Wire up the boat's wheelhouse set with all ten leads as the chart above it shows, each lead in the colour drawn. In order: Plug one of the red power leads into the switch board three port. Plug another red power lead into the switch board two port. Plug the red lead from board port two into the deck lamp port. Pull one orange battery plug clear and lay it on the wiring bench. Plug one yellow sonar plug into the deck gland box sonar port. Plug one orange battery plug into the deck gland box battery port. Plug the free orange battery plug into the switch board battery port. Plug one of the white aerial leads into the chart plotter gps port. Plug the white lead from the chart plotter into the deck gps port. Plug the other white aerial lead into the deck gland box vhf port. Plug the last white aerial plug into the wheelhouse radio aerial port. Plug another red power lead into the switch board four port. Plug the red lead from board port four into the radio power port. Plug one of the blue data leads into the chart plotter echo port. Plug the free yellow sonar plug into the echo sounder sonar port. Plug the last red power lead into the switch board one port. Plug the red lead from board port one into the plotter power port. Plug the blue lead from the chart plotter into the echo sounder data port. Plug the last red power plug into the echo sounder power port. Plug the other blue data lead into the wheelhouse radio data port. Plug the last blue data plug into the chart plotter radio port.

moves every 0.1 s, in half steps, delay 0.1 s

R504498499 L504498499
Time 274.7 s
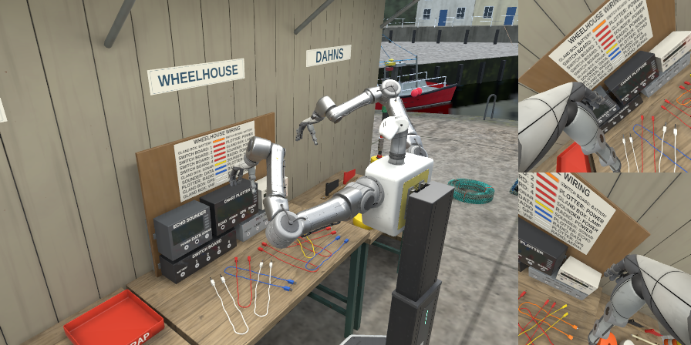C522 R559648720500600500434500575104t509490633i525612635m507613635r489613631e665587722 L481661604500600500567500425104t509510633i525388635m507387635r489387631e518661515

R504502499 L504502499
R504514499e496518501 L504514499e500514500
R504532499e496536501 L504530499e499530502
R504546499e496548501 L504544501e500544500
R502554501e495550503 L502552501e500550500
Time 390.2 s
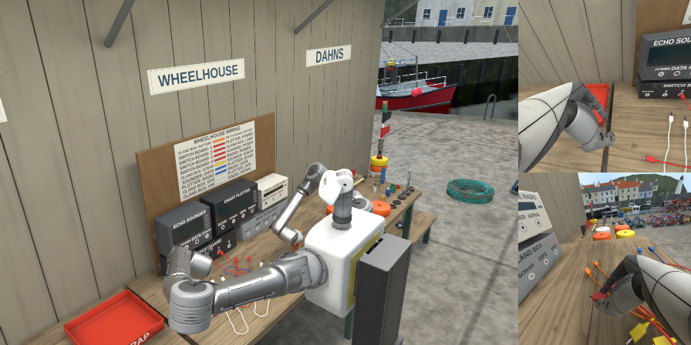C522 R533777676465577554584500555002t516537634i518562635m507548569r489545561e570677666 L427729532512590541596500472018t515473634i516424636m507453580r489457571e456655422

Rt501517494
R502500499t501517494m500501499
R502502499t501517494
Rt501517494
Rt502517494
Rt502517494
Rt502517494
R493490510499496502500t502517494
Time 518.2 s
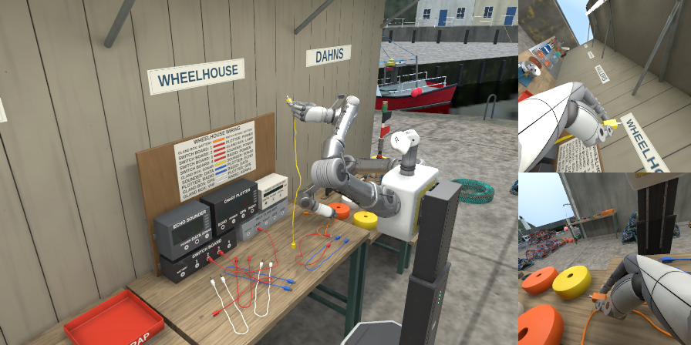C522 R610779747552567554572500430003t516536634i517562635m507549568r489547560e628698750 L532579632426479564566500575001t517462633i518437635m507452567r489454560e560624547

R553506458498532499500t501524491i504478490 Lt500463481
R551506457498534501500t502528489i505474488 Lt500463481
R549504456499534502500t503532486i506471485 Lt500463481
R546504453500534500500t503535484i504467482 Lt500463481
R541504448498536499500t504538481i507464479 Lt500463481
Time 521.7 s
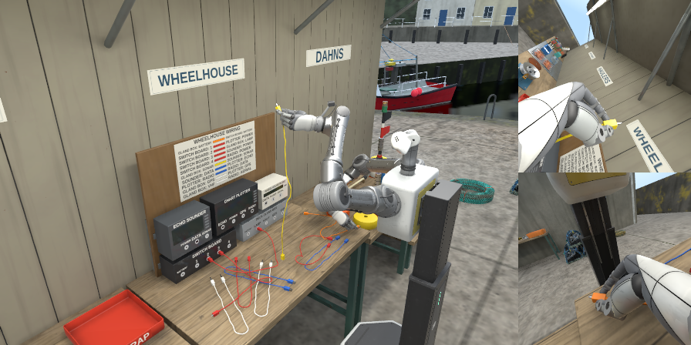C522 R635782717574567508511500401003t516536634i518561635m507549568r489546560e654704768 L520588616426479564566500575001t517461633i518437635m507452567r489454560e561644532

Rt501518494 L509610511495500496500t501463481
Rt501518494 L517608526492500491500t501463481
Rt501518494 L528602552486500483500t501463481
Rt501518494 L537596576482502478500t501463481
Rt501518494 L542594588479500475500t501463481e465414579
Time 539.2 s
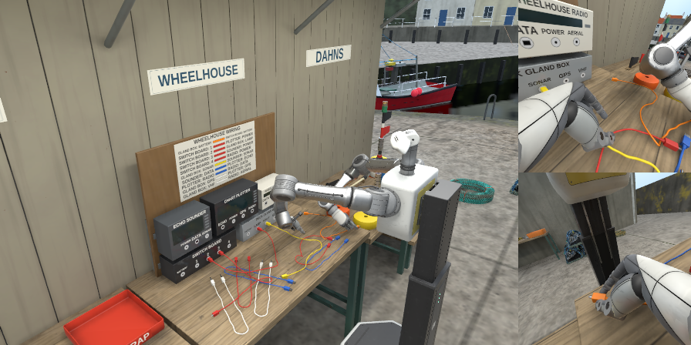C522 R634782717574567508511500401003t516536634i518561635m507549568r489546560e654704768 L553775699562577516525500403016t515472634i516426635m507453580r489457571e526669616

hold
hold
hold
hold
L503500503
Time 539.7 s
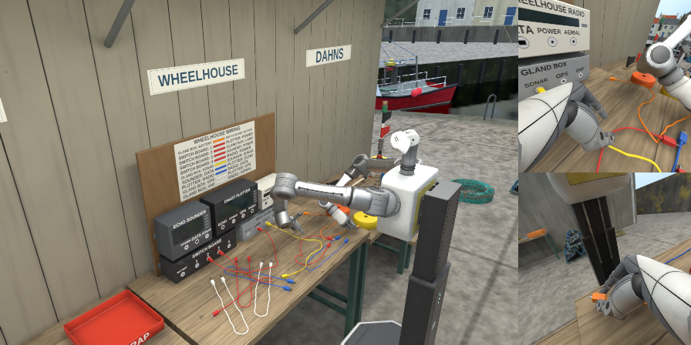C522 R634782717574567508511500401003t516536634i518561635m507549568r489546560e654704768 L553775699563577515523500403016t515472634i516426635m507453580r489457571e526668617

hold
hold
hold
L517498505500512500500
L534496511500526500500e515492559
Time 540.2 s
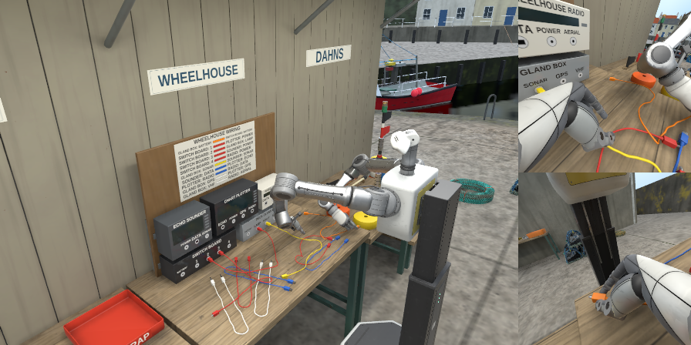C522 R634782717574567508511500401003t516536634i518561635m507549568r489546560e654704768 L554775700563576513520500402016t515472634i516426635m507453580r489457571e526668619

L548496515500536500500e523490580
L555496517500544500500e529492584
L561494519500548500500e534496588
L561494519500548500500e542494595
L560496516500548500500
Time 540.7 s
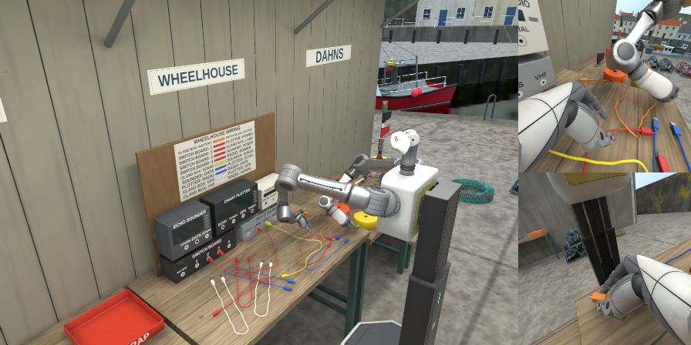C522 R634782717574567508511500401003t516536634i518561635m507549568r489546560e654704768 L568774703564576488482500402016t515472634i516426635m507453580r489457571e534665640

L560496516499548502500
L552496514500540500500
L542494513500532500500e537508557
L524496505500518500500e526504537
hold
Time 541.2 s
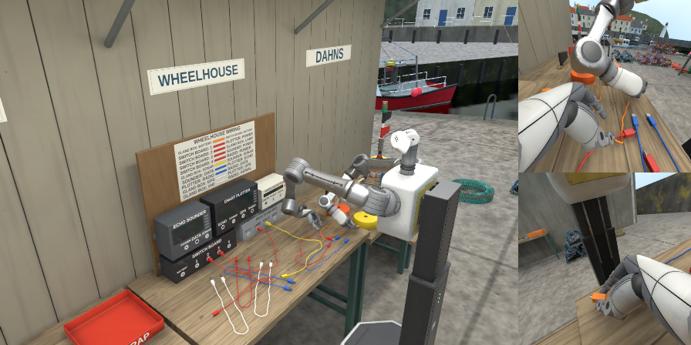C522 R635782717574567508511500401003t516536634i518561635m507549568r489546560e654704768 L580774706556577468451500413016t515472634i516426635m507453580r489457571e544665656

hold
hold
hold
hold
L501498496
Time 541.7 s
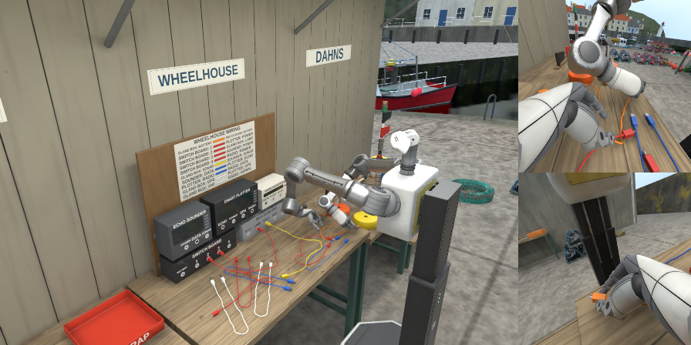C522 R635782717574567508511500401003t516536634i518561635m507549568r489546560e654704768 L580774706556577468451500413016t515472634i516426635m507453580r489457571e544665656

hold
hold
hold
L518504489500502500500
L536512480t501490498i501510498m500500499r500500499
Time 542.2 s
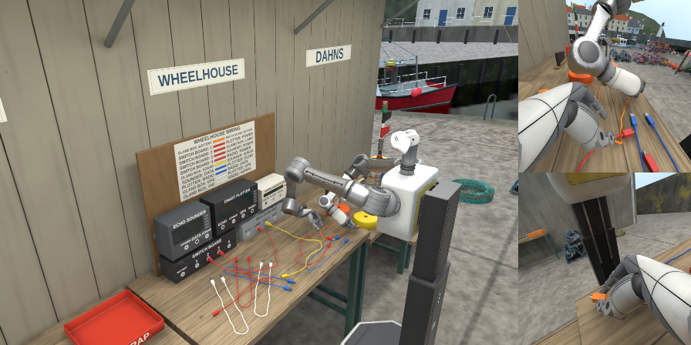C522 R635782717574567508511500401003t516536634i518561635m507549568r489546560e654704768 L581774705556576468451500413016t515472634i516426635m507453580r489457571e544665656

L551518470500504500500t500499500i500501500m500500501r500499500
L557520465t500494499i500506499m500500499r500500499
L554526468500504500500t501482494i502517494m500500498r500500498
L541532475t500498500i500502500m500499500r500501500e506528514
L523534486t499507502i499493502m500500501r500500501e511530520
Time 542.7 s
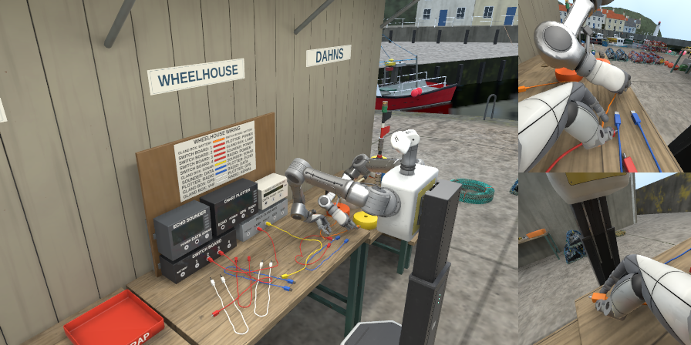C522 R635782717574567508511500401003t516536634i518561635m507549568r489546560e654704768 L593781698555576466448500414000t518457631i518442632m507453578r489457570e544668657

L508534494t498511504i498490504m500500502e509532517
L500526500t500501502i500499502e505526510
L499520498t500495500i500504500
L499510498t500498500i500502500
L501502498t501488497i501512497m500500499r500500499
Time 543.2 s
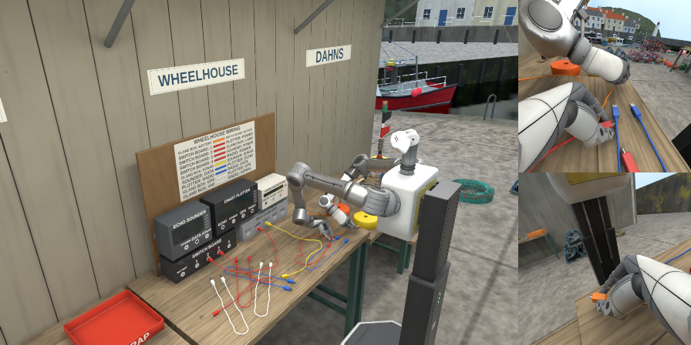C522 R635782717574567508511500401003t516536634i518561635m507549568r489546560e654704768 L594787697555576466448500415005t516464634i517434636m507453580r489457571e545673659

Lt502478492i504521492m500500496r500500497
Lt502478492i504521492
Lt501486495i502514495m500500496r500500497
Lt501487496i501513495m500500497r500500497
L501492498t501488496i501512495m500500497r500500497
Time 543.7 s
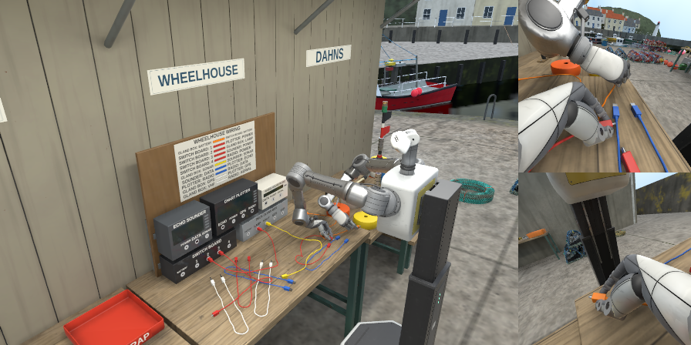C522 R635782717574567508511500401003t516536634i518561635m507549568r489546560e654704768 L594787698555576466448500414001t516462634i517437635m507453576r489456568e545673660

L501484498499500498500t501485495i502514495m500500497r500500497
L498476499498500493500t502479492i503519492m500500497r500499497
L495472503495500490500t502478492i504521492m500500497r500499497
L491466503490500484500t502477491i504522491m500500497r500499497
L489464503487502481500t502477491i504523490m500500497
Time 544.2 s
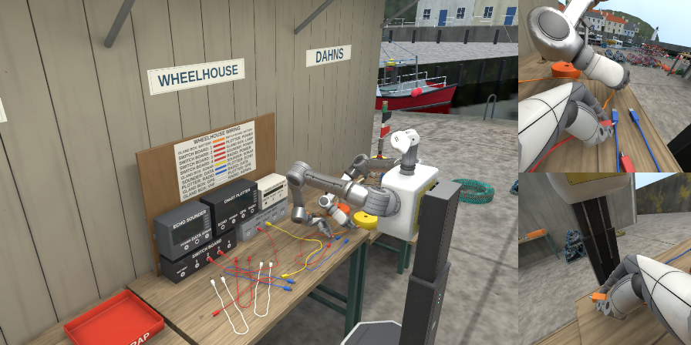C522 R635782717574567508511500401003t516536634i518561635m507549568r489546560e654704768 L593781698561571463448500414001t517462634i518437635m507453571r489455562e545671659

L489468503489500482500t503474490i504525489m500499497r500499498
L493474504492500485500t503472488i505527487
Lt503471488i505528487r500498499
L501494498t503471487
Lt503470487i505530486
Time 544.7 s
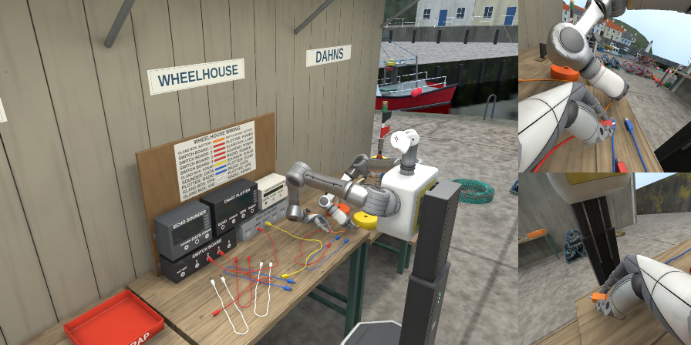C522 R635782717574567508511500401003t516536634i518561635m507549568r489546560e654704768 L591776699567562459448500415001t517461634i519437635m507452568r489453560e545672659

Rt504517495 Lt504469486i505530485
R503498497 Lt504469485i505532484
R508498481500508500500 Lt504468485
R514500462500518500500 Lt504467484i507532483
R520500448500526500500t505517494 Lt504466484i507533483
